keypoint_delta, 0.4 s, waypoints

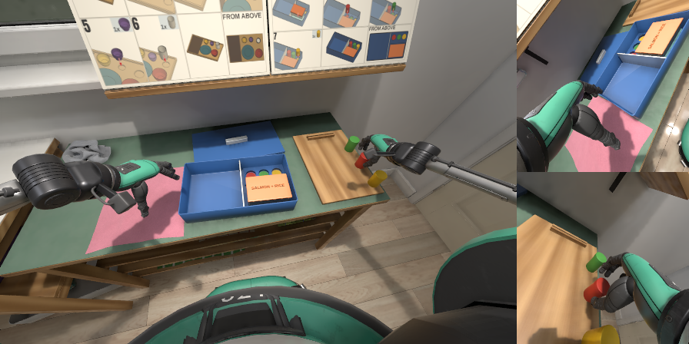R 390 500 440, 2 97 25, 7 -25 97, 52, tips 15 13 125, 23 81 126, 6 80 125, -10 40 66, -21 39 60. L -248 423 238, 0 100 0, -37 0 -93, 96, tips 15 12 123, 21 -106 124, 4 -106 125, -13 -107 122, -28 -104 102. Base. Head -8 49. Camera 567, 1 81 59, 100 -1 0

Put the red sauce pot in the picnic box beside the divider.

R500500500502495522499506478t500514500i500487500m500487500r499500500l500500500 L500500500 B500500500 E499499
